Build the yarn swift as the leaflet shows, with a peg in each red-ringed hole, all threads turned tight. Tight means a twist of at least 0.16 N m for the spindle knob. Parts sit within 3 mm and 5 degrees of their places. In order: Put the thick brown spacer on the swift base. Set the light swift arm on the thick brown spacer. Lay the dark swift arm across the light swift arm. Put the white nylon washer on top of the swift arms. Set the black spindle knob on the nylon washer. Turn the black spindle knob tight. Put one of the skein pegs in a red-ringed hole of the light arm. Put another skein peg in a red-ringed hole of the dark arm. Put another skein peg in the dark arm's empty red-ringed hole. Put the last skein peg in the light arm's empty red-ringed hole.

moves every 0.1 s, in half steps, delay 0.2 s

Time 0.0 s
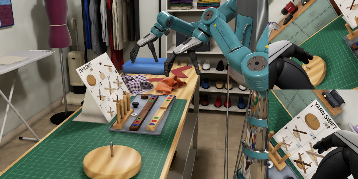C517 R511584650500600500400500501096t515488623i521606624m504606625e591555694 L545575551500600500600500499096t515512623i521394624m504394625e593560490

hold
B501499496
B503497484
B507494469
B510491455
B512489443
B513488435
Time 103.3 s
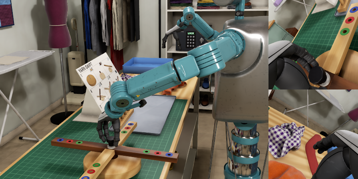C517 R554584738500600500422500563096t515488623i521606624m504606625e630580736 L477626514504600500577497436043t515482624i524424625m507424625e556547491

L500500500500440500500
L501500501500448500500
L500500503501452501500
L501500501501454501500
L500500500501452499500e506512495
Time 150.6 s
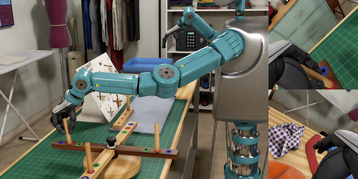C517 R554584738500600500422500563096t515488623i521606624m504606625e630580736 L435622529507600498596493473007t515467624i524444625m506445624e526574521

L501468499t500502500i500498500m500498500e502482487
L501448499t500502500i500497500m500497500
L501438501501504501500t500504500i500492500m500492501
L504446510501508501500t500510500i500487500m500486501
L510460523500512500500t500514500i500483500m500482501
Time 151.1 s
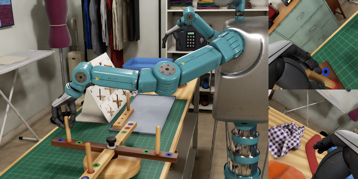C517 R554584738500600500422500563096t515488623i521606624m504606625e630580736 L435612528506600498596493472016t515472624i524440625m506441624e526570518

L520474544500516500500t500517500i500482500m500481500
L532488566501522501500t500518500i500482500m500482500
L540498585501526501500t500512500i499487500m500487500
L545502596501530501500
L548506602501532501500
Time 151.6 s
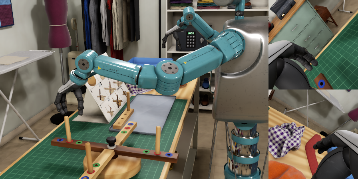C517 R554584738500600500422500563096t515488623i521606624m504606625e630580736 L442606542505600497590495456066t515494625i524414625m507414625e528571515

L549508603501534501500i500499500
L549508603503534500500
L548506602503532500500
L548506602503532500500
L548508602503532500500
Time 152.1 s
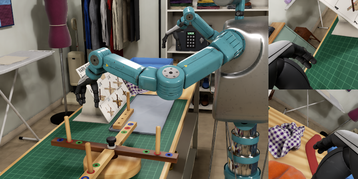C517 R554584738500600500422500563096t515488623i521606624m504606625e630580736 L455608569502600497573496432070t515496624i524411625m507411625e529575516

L548508602503534500500e484514533
L548506602501534501500
L548506602501532501500
L549508601503532500500
L548506602503532500500
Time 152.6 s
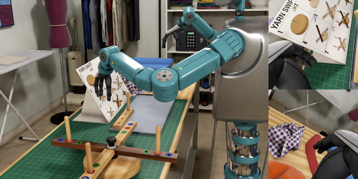C517 R554584738500600500422500563096t515488623i521606624m504606625e630580736 L468610596500600498549498413070t515496624i524411625m507411625e525580526

L548506602503532500500
L548506602503532500500
L548508599501532499500
L545510596501530499500
L542512589503524500500
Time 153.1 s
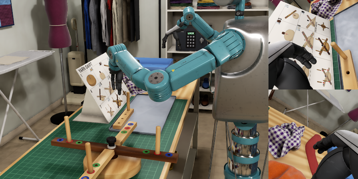C517 R554584738500600500422500563096t515488623i521606624m504606625e630580736 L480611623500600499522499402070t515496624i524411625m507411625e520584542

L534514574501514501500
L528518558500506500500
L518522538
L510524520
L504516507
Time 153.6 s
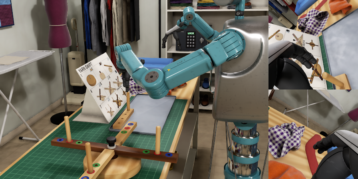C517 R554584738500600500422500563096t515488623i521606624m504606625e630580736 L489616641500600500510500400070t515496624i524411625m507411625e520587556

hold
hold
hold
L499512499501500501500t501495500i500505500m500506500
L497524500t501489500i500511500m500511500
L497538500t500488500i500512500m500512500
